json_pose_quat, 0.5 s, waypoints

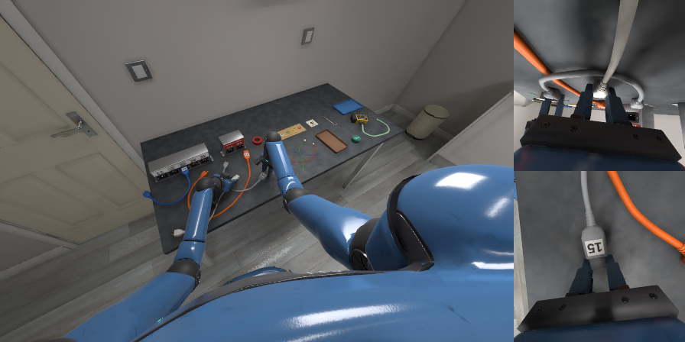R 611 -246 16, -7 10 -99, 84 54 0, 28. L 615 -57 21, 45 -56 -70, 78 63 0, 26. Camera 100 -23 779, 57 -18 -80, -31 -95 0
{"right": {"position": [0.611, -0.246, 0.016], "rotation": [0.054, -0.477, -0.877, -0.027], "gripper": 0.028}, "left": {"position": [0.615, -0.057, 0.021], "rotation": [0.352, 0.397, 0.831, -0.167], "gripper": 0.026}}

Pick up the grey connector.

{"right": {"position": [0.615, -0.241, 0.022], "rotation": [0.052, -0.477, -0.877, -0.030], "gripper": 0.000}, "left": {"position": [0.610, -0.060, 0.052], "rotation": [0.374, 0.399, 0.818, -0.182], "gripper": 0.000}}
